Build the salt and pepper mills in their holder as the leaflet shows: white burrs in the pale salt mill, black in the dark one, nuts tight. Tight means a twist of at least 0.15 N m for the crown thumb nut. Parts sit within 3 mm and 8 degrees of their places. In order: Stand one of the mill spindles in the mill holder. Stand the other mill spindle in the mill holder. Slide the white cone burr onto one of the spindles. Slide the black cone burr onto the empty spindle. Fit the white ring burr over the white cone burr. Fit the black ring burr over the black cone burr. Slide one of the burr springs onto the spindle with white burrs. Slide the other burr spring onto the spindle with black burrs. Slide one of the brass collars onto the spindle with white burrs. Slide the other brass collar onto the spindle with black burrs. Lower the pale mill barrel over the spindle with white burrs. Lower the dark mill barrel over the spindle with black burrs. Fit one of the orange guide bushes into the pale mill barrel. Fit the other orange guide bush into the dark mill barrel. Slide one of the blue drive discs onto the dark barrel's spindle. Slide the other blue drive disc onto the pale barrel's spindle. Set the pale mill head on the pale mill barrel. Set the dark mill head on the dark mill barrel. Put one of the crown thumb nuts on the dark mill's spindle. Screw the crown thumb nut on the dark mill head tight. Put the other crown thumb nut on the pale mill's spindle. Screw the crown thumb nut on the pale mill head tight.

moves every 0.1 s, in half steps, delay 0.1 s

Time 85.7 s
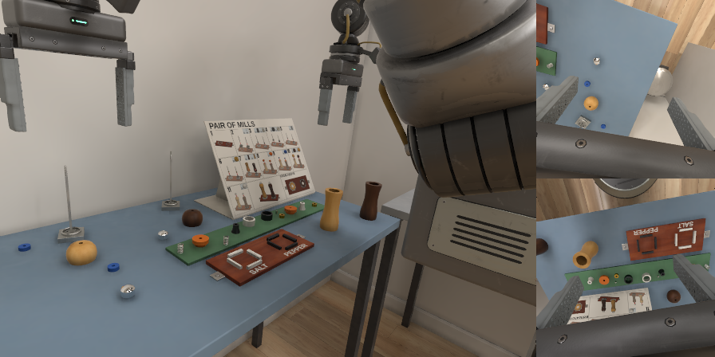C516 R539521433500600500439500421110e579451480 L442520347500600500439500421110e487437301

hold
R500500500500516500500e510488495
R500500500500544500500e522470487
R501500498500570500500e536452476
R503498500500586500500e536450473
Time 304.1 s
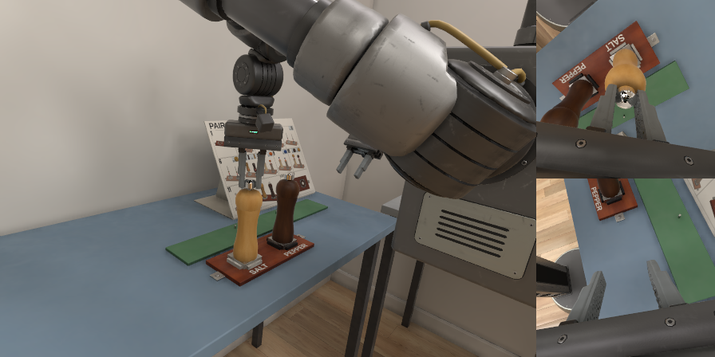C516 R562561478452576457434500575051e658493509 L494554408500600500400500498023e466464357

hold
hold
L498502499500544500500e504492501
L498502499500588500500
L500502500500610500500
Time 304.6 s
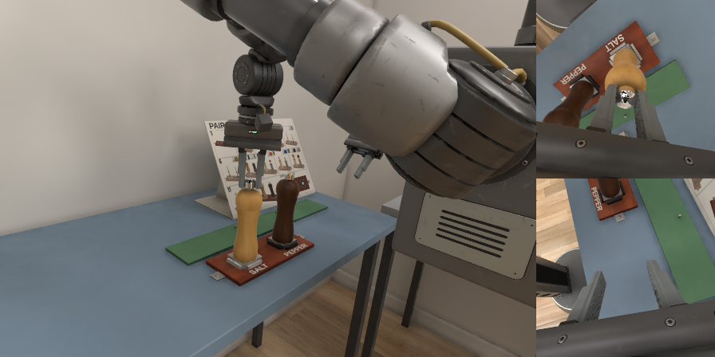C516 R562561478452576457434500575051e657493509 L494554408500600500402500518023e466463357

L500502500500610500500e506492502
L498502499500614500500
L498502499500614500500
L500502500500612500500e506492502
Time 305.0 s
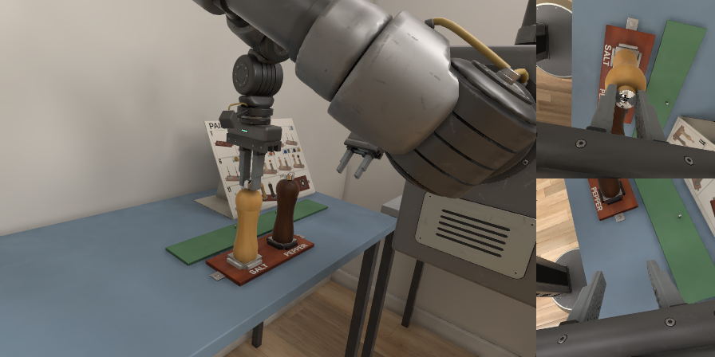C516 R562561478452576457434500575051e657493509 L494554408500600500443500582023e467462357

L500502500500612500500
L498502499500610500500
L498502499500612500500e506492502
L500502500500612500500
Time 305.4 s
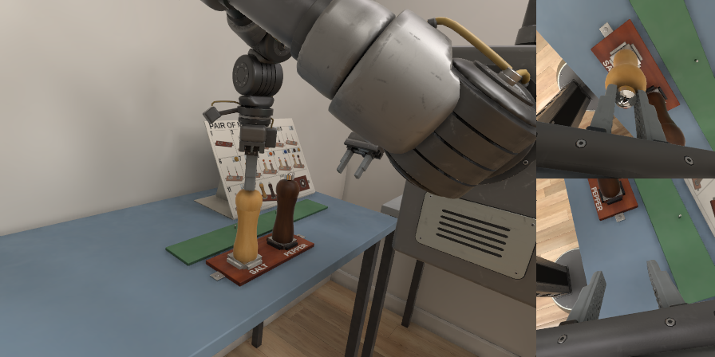C516 R562561478452576457434500575051e657493509 L494554408500600500518500598023e468460357

L500502500500614500500
L500502500500614500500e506492502
L498502499500612500500
L498502499500610500500
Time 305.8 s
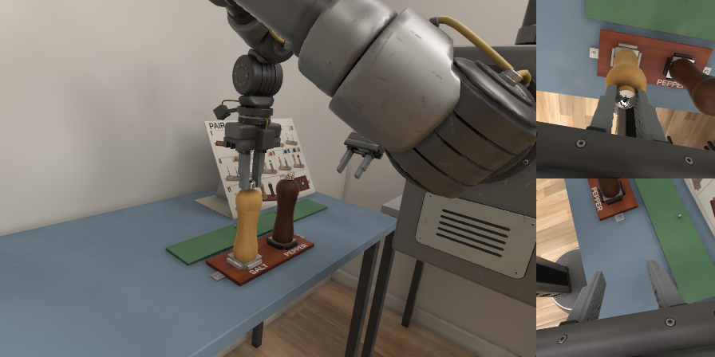C516 R562561478452576457434500575051e657493509 L494554408500600500584500555023e470458357

L500502500500610500500e507490500
L500502500500610500500
L500502500500612500500
L499502502500612500500e506492502
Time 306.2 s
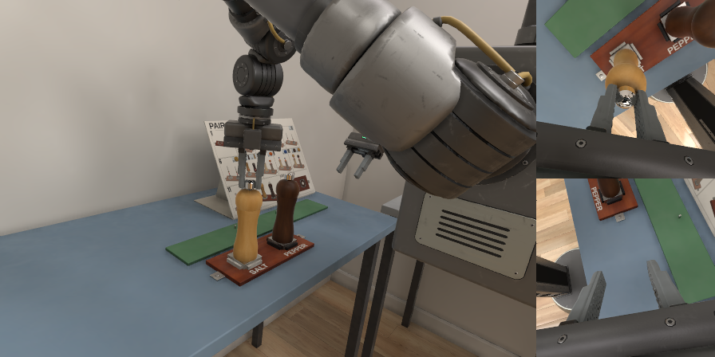C516 R562561478452576457434500575051e658493509 L494554408500600500598500479023e471457357

L499502502500612500500
L500502500500612500500
L500502500500612500500e507490500
L500502500500612500500
